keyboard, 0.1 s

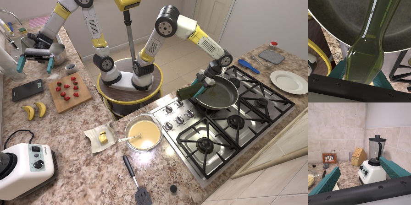R -617 450 550, 22 10 -97, -94 -26 -24, 110. L 241 681 588, -47 87 -17, 34 0 -94, 58. Camera 1732, -1 80 60, 100 2 0

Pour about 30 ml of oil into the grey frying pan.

L> a1 r1 x10
